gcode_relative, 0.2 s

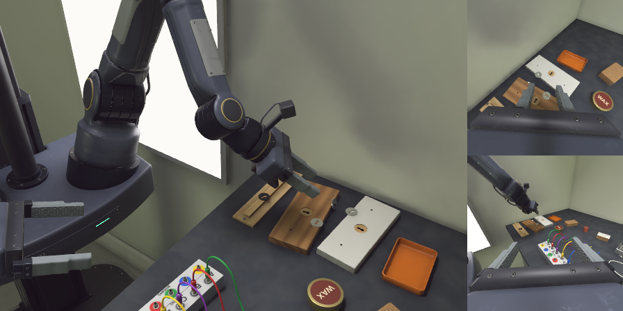R 394 -71 192, 41 88 -24, 91 -41 7, 110. L 503 340 118, 52 55 -65, 69 -72 -5, 43. Camera 900 -249 675, -58 57 -58, 70 71 -1

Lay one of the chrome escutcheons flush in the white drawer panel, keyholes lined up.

T2 G91 G1 X8.9 Y16.2 Z-3.6 A-0.8 B-0.6 C8.1 S32.6
